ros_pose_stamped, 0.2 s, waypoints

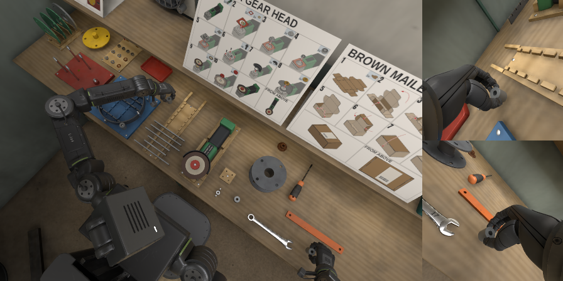R 331 -552 59, 0 0 -100, 100 8 0, 17, tips 12 24 104, 20 54 105, 5 52 105, -8 36 47, -18 35 42. L 553 321 43, 0 0 -100, -94 35 0, 18, tips 12 -21 105, 21 -52 106, 5 -52 105, -8 -35 48, -18 -34 43. Base. Camera 190 -158 1013, 29 18 -94, 57 -82 2
right_pose: {position: {x: 0.3308, y: -0.5521, z: 0.0590}, orientation: {x: -0.679, y: -0.734, z: -0.001, w: 0.000}}
right_gripper: {position: 0.0170}
right_thumb: {thumb_x: 0.0125, thumb_y: 0.0236, thumb_z: 0.1045}
right_index: {index_x: 0.0201, index_y: 0.0540, index_z: 0.1049}
right_middle: {middle_x: 0.0053, middle_y: 0.0525, middle_z: 0.1051}
right_ring: {ring_x: -0.0081, ring_y: 0.0359, ring_z: 0.0467}
right_little: {little_x: -0.0185, little_y: 0.0354, little_z: 0.0423}
left_pose: {position: {x: 0.5530, y: 0.3214, z: 0.0433}, orientation: {x: -0.568, y: 0.823, z: -0.001, w: 0.002}}
left_gripper: {position: 0.0176}
left_thumb: {thumb_x: 0.0121, thumb_y: -0.0214, thumb_z: 0.1047}
left_index: {index_x: 0.0205, index_y: -0.0518, index_z: 0.1058}
left_middle: {middle_x: 0.0052, middle_y: -0.0516, middle_z: 0.1048}
left_ring: {ring_x: -0.0083, ring_y: -0.0348, ring_z: 0.0481}
left_little: {little_x: -0.0183, little_y: -0.0343, little_z: 0.0434}
base: {forward: 0.0000, left: 0.0000, turn_left: 0.000}

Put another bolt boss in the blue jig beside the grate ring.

right_pose: {position: {x: 0.3307, y: -0.5524, z: 0.0592}, orientation: {x: -0.679, y: -0.734, z: -0.001, w: 0.001}}
right_gripper: {position: 0.0023}
right_thumb: {thumb_x: 0.0138, thumb_y: 0.0434, thumb_z: 0.0976}
right_index: {index_x: 0.0185, index_y: 0.0437, index_z: 0.1016}
right_middle: {middle_x: 0.0046, middle_y: 0.0416, middle_z: 0.0999}
right_ring: {ring_x: -0.0082, ring_y: 0.0361, ring_z: 0.0465}
right_little: {little_x: -0.0182, little_y: 0.0354, little_z: 0.0423}
left_pose: {position: {x: 0.5658, y: 0.3246, z: 0.0678}, orientation: {x: -0.535, y: 0.845, z: 0.000, w: 0.002}}
left_gripper: {position: 0.0030}
left_thumb: {thumb_x: 0.0161, thumb_y: -0.0414, thumb_z: 0.0987}
left_index: {index_x: 0.0185, index_y: -0.0398, index_z: 0.1018}
left_middle: {middle_x: 0.0049, middle_y: -0.0450, middle_z: 0.1021}
left_ring: {ring_x: -0.0084, ring_y: -0.0350, ring_z: 0.0477}
left_little: {little_x: -0.0180, little_y: -0.0345, little_z: 0.0430}
